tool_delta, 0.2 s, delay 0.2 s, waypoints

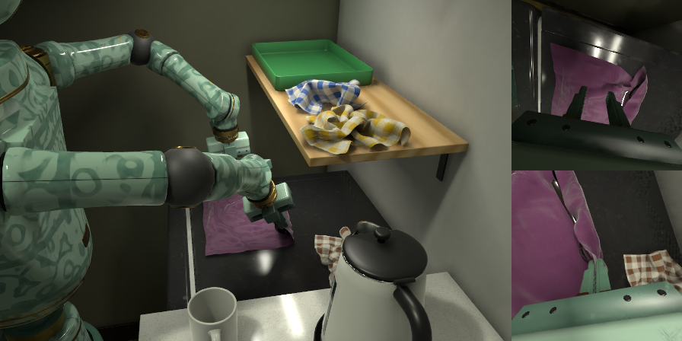R 57 632 872, 36 86 36, 92 -38 -1, 2. L -74 598 1048, 8 100 1, 98 -8 21, 36. Base. Camera 679, -1 48 87, 100 1 0

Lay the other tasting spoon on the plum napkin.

R496478499499500500498 L499501500 B500500500
